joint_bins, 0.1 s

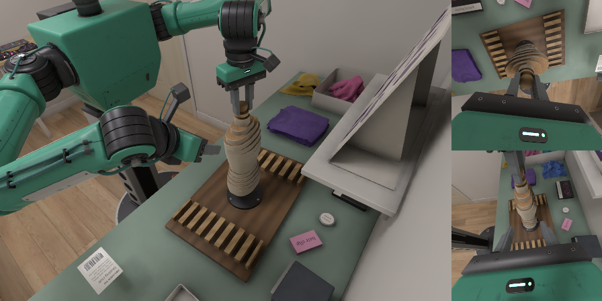R joints 79 50 -62 95 118 -75 -46, 620 -171 392, 1 74 -67, 100 0 0, 59. L joints 103 14 -86 80 100 -97 43, 623 -10 397, 1 -2 -100, -41 -91 1, 28. Torso joints 702. Base. Camera 931 -479 776, -46 57 -69, 82 57 -7

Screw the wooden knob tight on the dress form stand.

128 128 128 128 128 128 128 136 126 127 131 127 125 125 85 42 129 128 128 128
